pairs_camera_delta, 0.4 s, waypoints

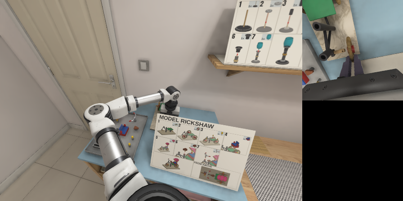R 116 137 678, 1 78 62, 97 14 -19, 9. Base. Head 9 38. Camera 626, 0 -79 -62

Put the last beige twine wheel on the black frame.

position x=-3 y=+9 z=+7 rotation rx=-0.1 ry=-0.1 rz=-0.2 grip=-9 | base forward=+0 left=+0 turn_left=+0.0
